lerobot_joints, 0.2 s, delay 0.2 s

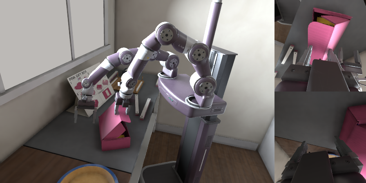R joints -4 68 17 48 37 42 66, 626 -58 889, 15 41 -90, -99 1 -16, 94. L joints -19 22 30 102 36 19 73, 423 21 980, 10 -24 -97, 99 -2 11, 55. Torso joints 787. Base. Camera 605 859 1529, -27 -86 -44, -96 27 7
{"right_j1.pos": -4.2, "right_j2.pos": 68.1, "right_j3.pos": 16.8, "right_j4.pos": 47.5, "right_j5.pos": 36.6, "right_j6.pos": 42.2, "right_j7.pos": 66.2, "right_grip.pos": 100, "left_j1.pos": -18.9, "left_j2.pos": 22.4, "left_j3.pos": 30.0, "left_j4.pos": 101.9, "left_j5.pos": 36.2, "left_j6.pos": 18.7, "left_j7.pos": 73.3, "left_grip.pos": 58, "t1.pos": 786.6, "forward.pos": 0.0, "left.pos": 0.0, "turn_left.pos": 0.0}

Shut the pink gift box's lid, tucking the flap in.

{"right_j1.pos": -11.3, "right_j2.pos": 70.4, "right_j3.pos": 17.3, "right_j4.pos": 46.6, "right_j5.pos": 38.7, "right_j6.pos": 37.4, "right_j7.pos": 70.1, "right_grip.pos": 100, "left_j1.pos": -18.9, "left_j2.pos": 22.5, "left_j3.pos": 30.0, "left_j4.pos": 101.9, "left_j5.pos": 36.3, "left_j6.pos": 18.6, "left_j7.pos": 73.2, "left_grip.pos": 58, "t1.pos": 786.6, "forward.pos": -0.1, "left.pos": 0.0, "turn_left.pos": 0.0}
